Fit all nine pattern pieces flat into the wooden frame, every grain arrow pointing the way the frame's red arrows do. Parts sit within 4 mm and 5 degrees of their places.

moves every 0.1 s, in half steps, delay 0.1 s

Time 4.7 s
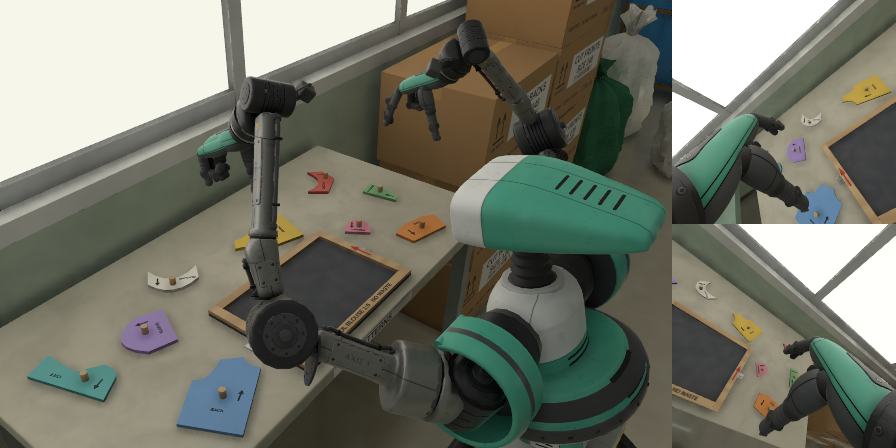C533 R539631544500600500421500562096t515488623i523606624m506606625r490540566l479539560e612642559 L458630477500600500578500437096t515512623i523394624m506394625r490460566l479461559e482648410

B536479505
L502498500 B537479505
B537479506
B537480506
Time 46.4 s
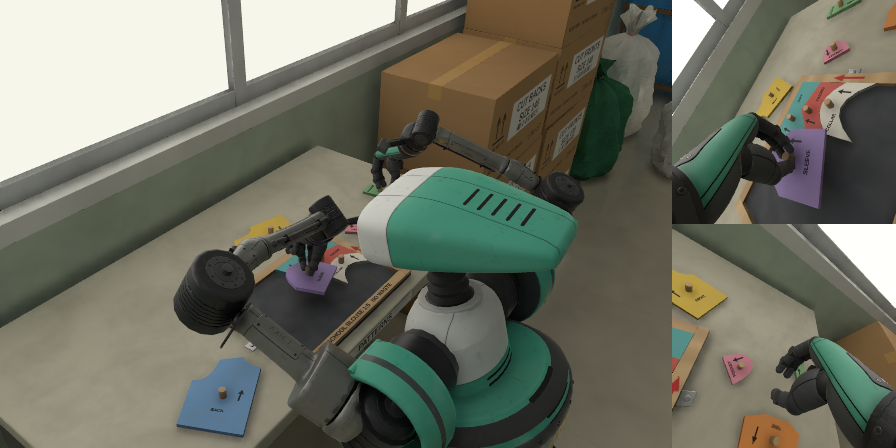C533 R533689582500600500444500583023t515528625i523565625m506566626r490540566l478539559e623674542 L490702515489599498533502406006t516464624i524443625m506443626r490458557l478458552e459641421

L607502540500530502500e543498559
L595508537500528502500e541506556
L578518531500524502500e530522551
L548520519502514502500e514528535
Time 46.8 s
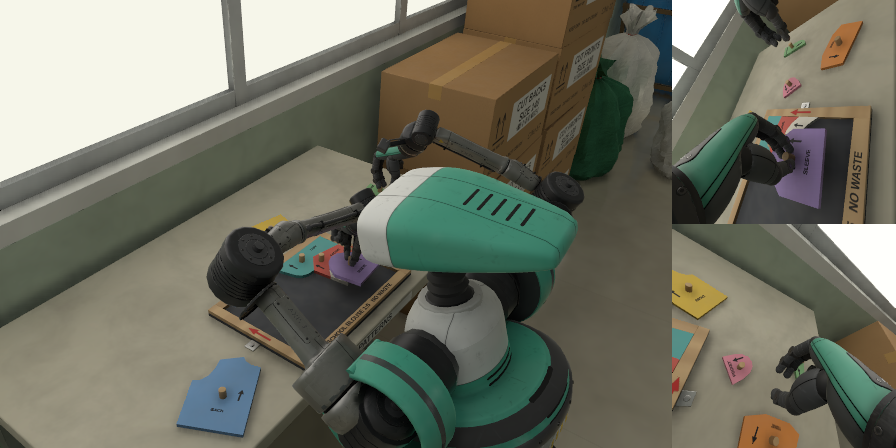C533 R533689582500600500444500583023t515528625i523565625m506566626r490540566l478539559e623674542 L515703526487599500509501400006t516464624i524443625m506443626r490457557l478458552e470643438

L523514507502506500500e500528518
L506508501
L500502500
hold
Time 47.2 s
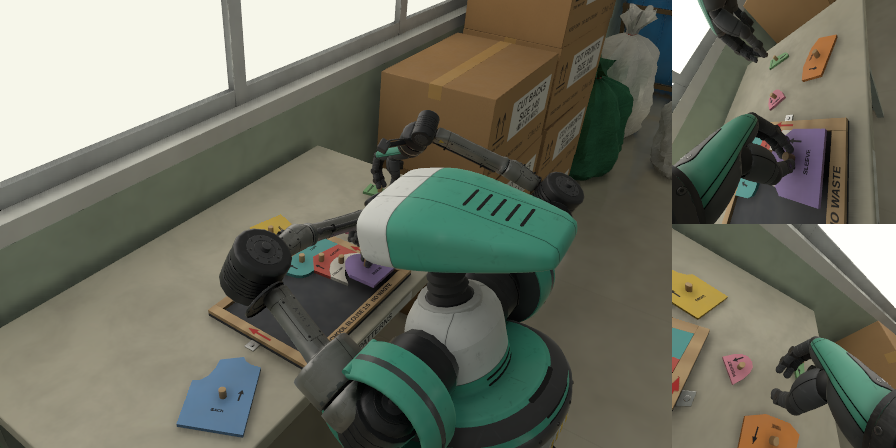C533 R533689582500600500444500583023t515528625i523565625m506566626r490540566l478539559e623674542 L520706528486599501504502400006t516464624i524443625m506443626r490457557l478458552e470646440

hold
L502502498504504502500
L502504498506508503500e490512497
L500508498504506504500e488522501
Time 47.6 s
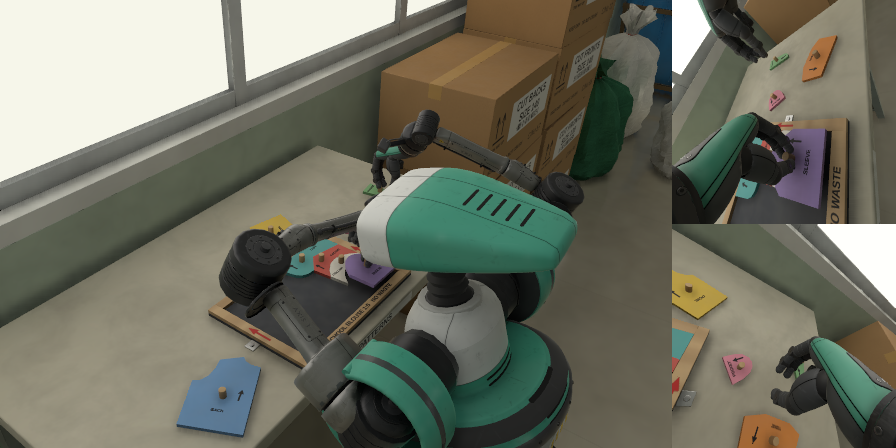C533 R533689582500600500444500583023t515528625i523565625m506566626r490540566l478539559e623674542 L520707528486599503503503400006t516464624i524443625m506443626r490457557l478458552e470646440

L500510498e491522505
L502510500e495524507
L502508500e497524508
L506504501e499520508
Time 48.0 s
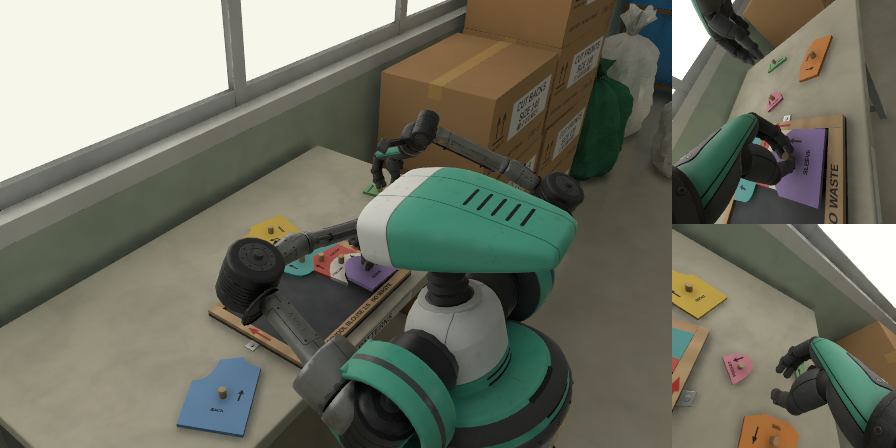C533 R533689582500600500444500583023t515528625i523565625m506566626r490540566l478539559e623674542 L520709528484599505500505400006t516464624i524443625m506443626r490457557l478458552e467652441

L510502501e501516508
L506504499502500496500e494516501
L502504500501500492500
L498508500499500488500
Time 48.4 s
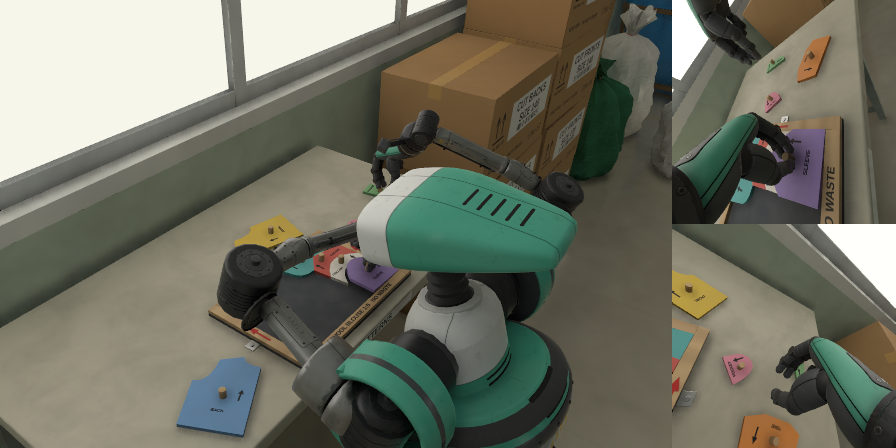C533 R533689582500600500444500583023t515528625i523565625m506566626r490540566l478539559e623674542 L521710528485599505501505400006t515464624i523443625m506443626r490457557l478458552e467655442

L496510500499500488500
L494510503499500488500
L492508503499500488500
L494504503
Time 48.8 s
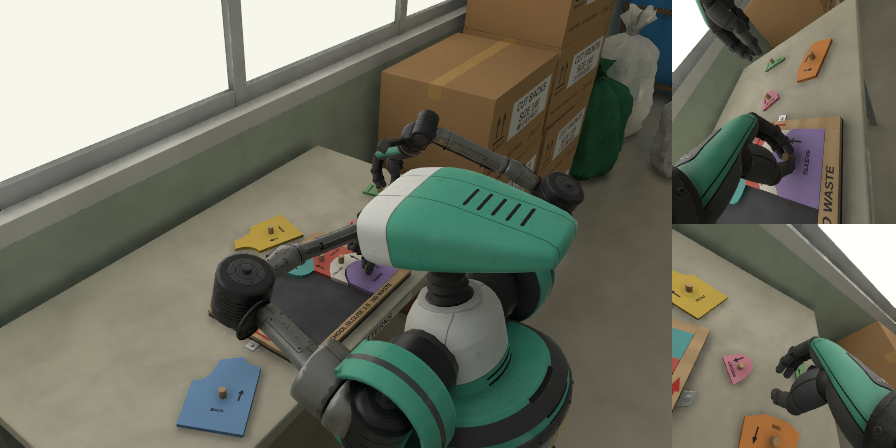C533 R533689582500600500444500583023t515528625i523565625m506566626r490540566l478539559e623674542 L520712528494600505501505400006t515464625i523443625m506443626r490457557l478458552e464658440

hold
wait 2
Lt500495499i500501500m500503499
L500500502t500501500i500501500m500501500
L500500504i500499500m500499500
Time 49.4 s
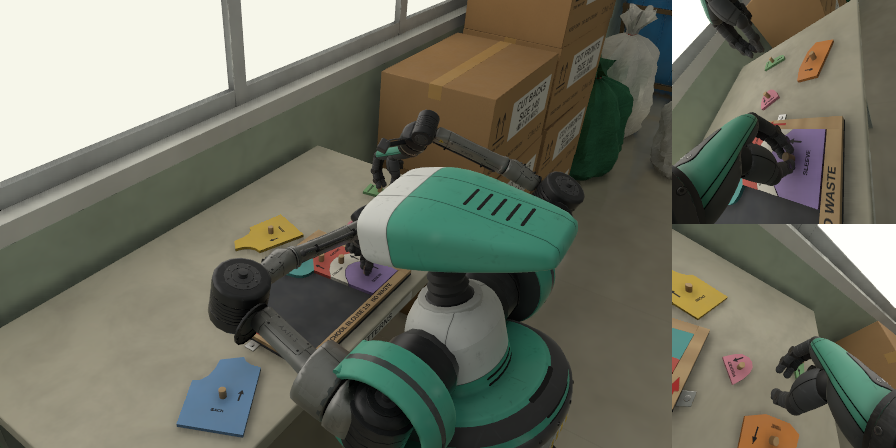C533 R533689582500600500444500583023t515528625i523565625m506566626r490540566l478539559e623674542 L520712529497600504501504400006t515465625i524443625m506443626r490457557l478458552e463660439

L500498504t500501500i500498500m500498500
L500490502t500501500i500497500m500497500
L500480500t500502500i500496500m500497500
L496466496500502500500t500506499i500493500m500493499r500501502l500501502
